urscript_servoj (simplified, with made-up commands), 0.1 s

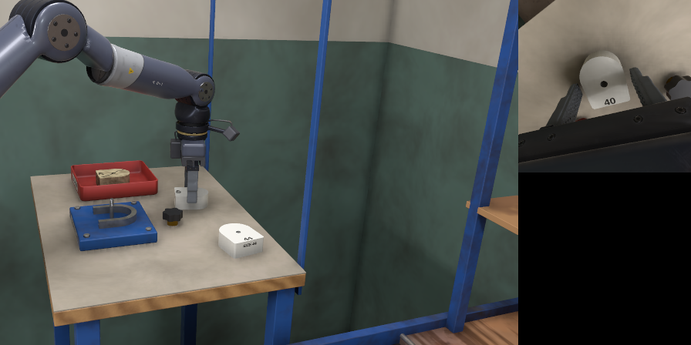R joints -14 61 45 0 73 -143, 660 152 833, 0 -1 -100, -39 -92 1, 70. Torso joints 428. Camera 106 -911 1296, 53 78 -33, 84 -55 7
servoj([-0.2501, 1.0718, 0.7940, -0.0087, 1.2787, -2.4936])
rq_move(93)
set_torso([0.428])

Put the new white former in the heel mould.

servoj([-0.2506, 1.0756, 0.7966, -0.0088, 1.2713, -2.4928])
